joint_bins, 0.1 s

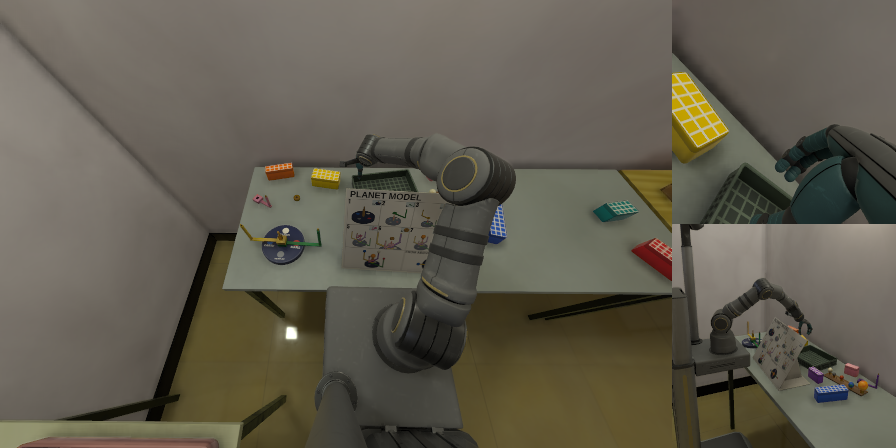R joints 22 47 43 92 -76 30 62, 607 89 141, 0 0 -100, 100 1 0, 42, tips 13 12 105, 18 67 105, 4 67 105. Torso joints 575. Base. Camera 8 162 751, 52 1 -86, 2 -100 0

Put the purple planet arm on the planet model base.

128 128 128 128 128 128 128 134 128 128 128 128 128 128 128 128 128 128 131 110 128
